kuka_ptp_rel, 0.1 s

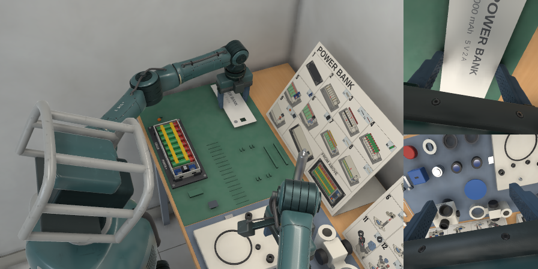R joints 141 42 -109 104 -50 98 -122, 376 -178 270, 0 0 -100, 0 100 0, 110. L joints 82 48 -75 45 80 -93 -94, 569 486 18, 0 1 -100, 100 0 0, 79. Torso joints 247. Base. Camera 85 -511 1125, 23 61 -76, 93 -36 -1

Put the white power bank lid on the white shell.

R: PTP_REL {A1 0.03, A2 0.06, A3 0.01, A4 0.06, A5 0.00, A6 0.00, A7 0.02}
L: PTP_REL {A1 0.68, A2 0.51, A3 0.21, A4 1.07, A5 -0.08, A6 -1.00, A7 0.51}
L: GRIP(68.4)
